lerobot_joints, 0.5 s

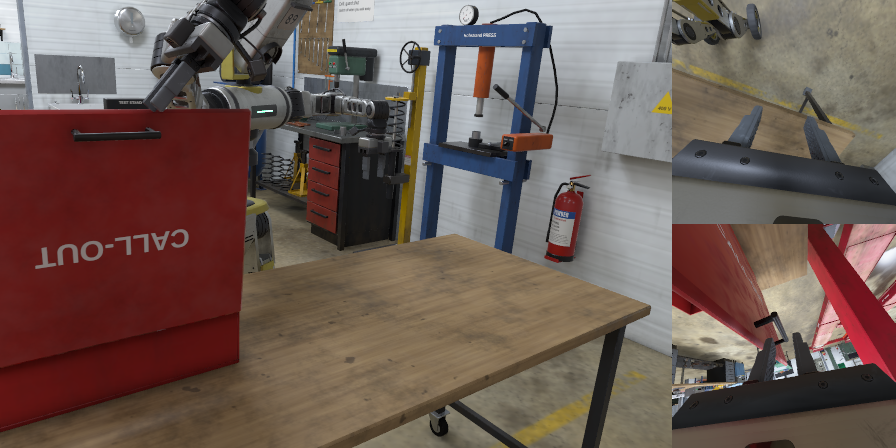R joints 132 49 -129 34 -114 104 -95, 407 -683 507, -24 -63 -74, 89 -45 10, 25. L joints 102 95 -101 131 90 -91 17, 290 369 225, 0 0 -100, 32 95 0, 59. Torso joints 480. Base. Camera 996 -1262 573, -44 85 -28, 88 47 5
{"right_j1.pos": 132.4, "right_j2.pos": 49.2, "right_j3.pos": -129.4, "right_j4.pos": 34.2, "right_j5.pos": -114.4, "right_j6.pos": 103.5, "right_j7.pos": -94.6, "right_grip.pos": 23, "left_j1.pos": 102.0, "left_j2.pos": 95.2, "left_j3.pos": -101.4, "left_j4.pos": 130.7, "left_j5.pos": 89.5, "left_j6.pos": -90.9, "left_j7.pos": 16.9, "left_grip.pos": 54, "t1.pos": 479.8, "forward.pos": 0.0, "left.pos": 0.0, "turn_left.pos": 0.0}

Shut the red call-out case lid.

{"right_j1.pos": 128.3, "right_j2.pos": 49.0, "right_j3.pos": -126.9, "right_j4.pos": 23.0, "right_j5.pos": -110.3, "right_j6.pos": 100.5, "right_j7.pos": -102.5, "right_grip.pos": 22, "left_j1.pos": 102.0, "left_j2.pos": 95.2, "left_j3.pos": -101.4, "left_j4.pos": 130.7, "left_j5.pos": 89.5, "left_j6.pos": -90.9, "left_j7.pos": 16.8, "left_grip.pos": 54, "t1.pos": 479.8, "forward.pos": 0.0, "left.pos": 0.0, "turn_left.pos": 0.0}
